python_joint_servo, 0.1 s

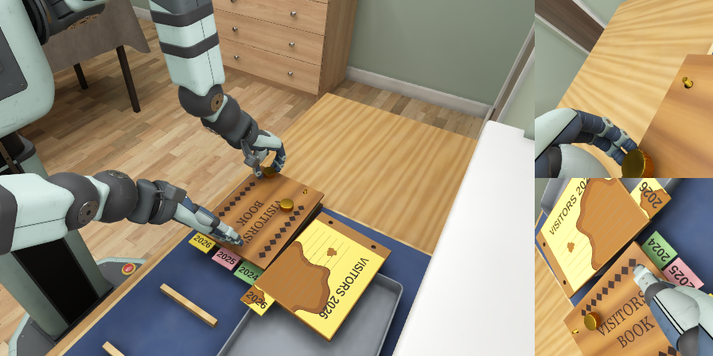R joints 93 7 57 106 7 30 82, 432 180 146, 21 98 -3, 33 -10 -94, 25, tips 46 87 62, 22 121 81, 3 129 85, -14 119 85. L joints 120 -3 -1 123 33 11 80, 397 339 68, 0 -1 -100, -29 -96 1, 29, tips 12 -20 104, 20 -62 105, 5 -61 105, -9 -36 46. Torso joints 731. Base. Camera 717 -154 595, -40 61 -68, 84 55 1
right.servo_j([1.627, 0.119, 0.999, 1.855, 0.120, 0.528, 1.425])
right.gripper.move(0.025)
right.move_thumb(0.046, 0.087, 0.062)
right.move_index(0.022, 0.121, 0.081)
right.move_middle(0.003, 0.129, 0.085)
right.move_ring(-0.014, 0.119, 0.085)
left.servo_j([2.100, -0.049, -0.023, 2.152, 0.583, 0.199, 1.390])
left.gripper.move(0.029)
left.move_thumb(0.012, -0.020, 0.104)
left.move_index(0.020, -0.062, 0.105)
left.move_middle(0.005, -0.061, 0.105)
left.move_ring(-0.009, -0.036, 0.046)
torso.move(0.731)
base.move(0.000, 0.000, 0.000)

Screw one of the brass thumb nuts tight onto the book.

right.servo_j([1.621, 0.119, 0.995, 1.850, 0.121, 0.520, 1.426])
right.gripper.move(0.029)
right.move_thumb(0.047, 0.087, 0.062)
right.move_index(0.022, 0.122, 0.080)
right.move_middle(-0.001, 0.135, 0.078)
right.move_ring(-0.014, 0.121, 0.082)
left.servo_j([2.075, -0.016, 0.039, 1.953, 0.671, -0.245, 1.687])
left.gripper.move(0.031)
left.move_thumb(0.012, -0.018, 0.104)
left.move_ring(-0.009, -0.034, 0.052)
